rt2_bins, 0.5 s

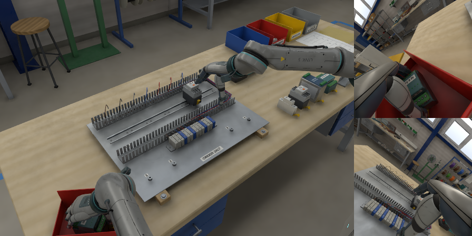R 635 -151 225, 16 3 -99, 96 -22 15, 93, tips 15 -10 122, 21 104 119, 4 105 123, -13 106 120, -28 102 98. L 689 327 14, 0 0 -100, -87 -50 0, 89, tips 14 5 123, 22 -101 120, 4 -99 123, -12 -99 119, -28 -95 102. Camera 241 479 766, 48 -57 -67, -77 -64 0

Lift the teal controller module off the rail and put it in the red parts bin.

0 128 128 128 128 128 128 0 128 128 128 128 128 128 128 128 128 128 128 128 128 128 128 128 128 166 128 128 128 9 128 129 128 128 127 128 128 126 128 128 126 128 128 127 127
